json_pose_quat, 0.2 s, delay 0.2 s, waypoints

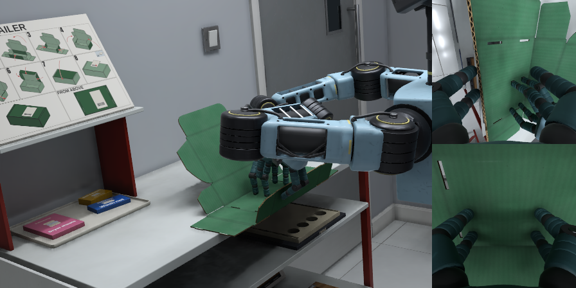R 542 -39 866, 0 0 -100, -1 100 0, 81, tips 18 -48 131, 19 49 131, -19 48 131, -19 -48 131. L 452 69 919, 57 1 -82, 82 1 57, 67, tips 18 42 126, 19 -42 126, -19 -42 126, -19 42 126. Base. Camera -377 1260 1412, 63 -74 -25, -78 -62 -11
{"right": {"position": [0.542, -0.039, 0.866], "rotation": [0.001, 0.003, -1.000, -0.001], "gripper": 0.081, "thumb": [0.018, -0.048, 0.131], "index": [0.019, 0.049, 0.131], "middle": [-0.019, 0.048, 0.131], "ring": [-0.019, -0.048, 0.131]}, "left": {"position": [0.452, 0.069, 0.919], "rotation": [0.207, 0.672, 0.679, 0.212], "gripper": 0.067, "thumb": [0.018, 0.042, 0.126], "index": [0.019, -0.042, 0.126], "middle": [-0.019, -0.042, 0.126], "ring": [-0.019, 0.042, 0.126]}, "base": [0.000, 0.000, 0.000]}

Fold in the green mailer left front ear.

{"right": {"position": [0.542, -0.040, 0.855], "rotation": [0.002, 0.006, -1.000, 0.001], "gripper": 0.084, "thumb": [0.018, -0.050, 0.131], "middle": [-0.019, 0.050, 0.131], "ring": [-0.019, -0.049, 0.132]}, "left": {"position": [0.465, 0.174, 0.905], "rotation": [0.084, 0.698, 0.706, 0.083], "gripper": 0.079, "thumb": [0.018, 0.047, 0.131], "index": [0.019, -0.048, 0.131], "middle": [-0.019, -0.048, 0.131], "ring": [-0.019, 0.048, 0.131]}}
